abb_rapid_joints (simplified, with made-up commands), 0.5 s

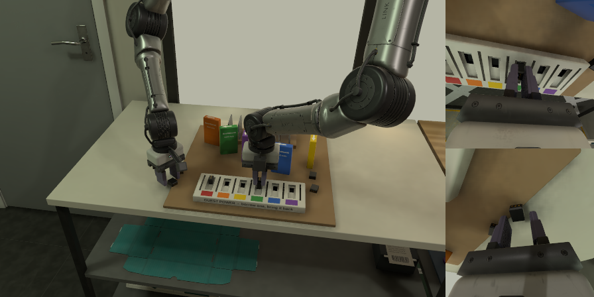R joints 7 36 -64 82 27 -55 -27, 257 -241 27, 0 0 -100, 98 -20 0, 36. L joints 31 10 -118 85 26 -63 -47, 148 6 57, 0 0 -100, -43 91 0, 11. Torso joints 649. Base. Camera 887 405 692, -69 -49 -54, -57 82 -1
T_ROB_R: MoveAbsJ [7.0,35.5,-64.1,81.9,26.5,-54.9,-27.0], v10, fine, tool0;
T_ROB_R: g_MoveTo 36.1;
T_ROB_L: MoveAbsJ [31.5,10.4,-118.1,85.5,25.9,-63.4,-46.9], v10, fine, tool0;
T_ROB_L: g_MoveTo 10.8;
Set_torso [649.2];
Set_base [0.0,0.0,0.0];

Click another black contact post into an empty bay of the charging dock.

T_ROB_R: MoveAbsJ [7.0,35.1,-64.2,81.0,26.5,-54.5,-27.2], v10, fine, tool0;
T_ROB_R: g_MoveTo 0.1;
T_ROB_L: MoveAbsJ [31.6,9.4,-119.0,83.1,26.4,-61.7,-46.7], v20, fine, tool0;
T_ROB_L: g_MoveTo 0.2;
Set_base [0.0,0.1,0.0];
